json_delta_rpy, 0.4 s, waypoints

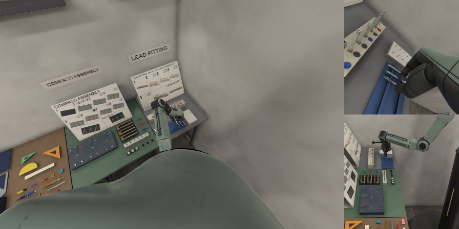R 600 110 850, -14 -11 -98, 60 -80 0, 1, tips 19 42 149, 21 71 150, 8 53 89, -13 49 79. Base. Head 14 56. Camera 99 18 1689, 54 14 -83, 25 -97 0

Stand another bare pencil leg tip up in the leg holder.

{"arm": {"position": {"x": -1.6, "y": -3.8, "z": -14.1}, "rotation": {"roll": -6.3, "pitch": 6.0, "yaw": -0.3}, "thumb": {"thumb_x": 0.1, "thumb_y": -0.1, "thumb_z": 0.0}, "index": {"index_x": -0.2, "index_y": 0.0, "index_z": 0.0}, "middle": {"middle_x": 0.0, "middle_y": 0.0, "middle_z": 0.1}, "ring": {"ring_x": 0.0, "ring_y": 0.0, "ring_z": 0.1}}, "base": {"forward": 0.3, "left": 0.0, "turn_left": 0.0}}
